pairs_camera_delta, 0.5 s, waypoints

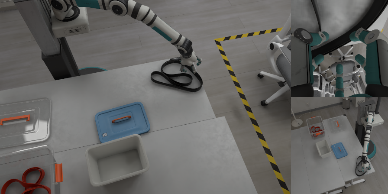R 290 -203 1594, 30 33 90, 72 -70 2, 78, tips 0 -47 147, 44 -14 147, 27 38 147, -27 38 147, -45 -14 147. Camera 1345, -2 -50 -86

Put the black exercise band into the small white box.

position x=+1 y=+4 z=+8 rotation rx=-1.0 ry=-0.5 rz=+0.1 grip=-2 thumb thumb_x=+0 thumb_y=+2 thumb_z=+0 index index_x=-3 index_y=+1 index_z=+0 middle middle_x=-1 middle_y=-2 middle_z=+0 ring ring_x=+1 ring_y=-2 ring_z=+0 little little_x=+2 little_y=+0 little_z=+0
